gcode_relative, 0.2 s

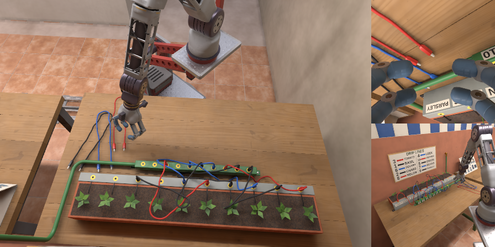R 345 -572 100, 4 -39 -92, 99 11 -1, 40, tips 18 -28 131, 18 28 131, -18 28 130, -18 -28 131. Base. Camera 810 -717 939, -33 36 -87, 72 69 1

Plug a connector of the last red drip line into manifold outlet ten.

G91 G1 X-6.8 Y-3.5 Z-4.0 A4.1 B3.9 C7.8 S40.2
